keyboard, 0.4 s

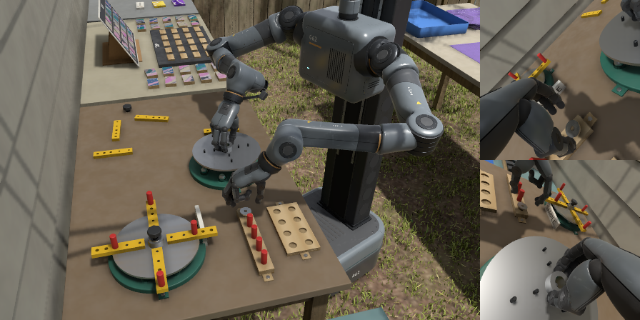R -42 784 1174, -1 100 0, -54 -1 -84, 29, tips 17 23 123, 25 68 125, 6 69 125, -14 43 57. L 15 797 922, 1 100 0, 100 -1 2, 52, tips 17 -13 124, 27 -81 125, 6 -81 125, -13 -40 67. Base. Camera 871, 0 58 81, 100 0 0

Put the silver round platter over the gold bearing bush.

R> f9 x15
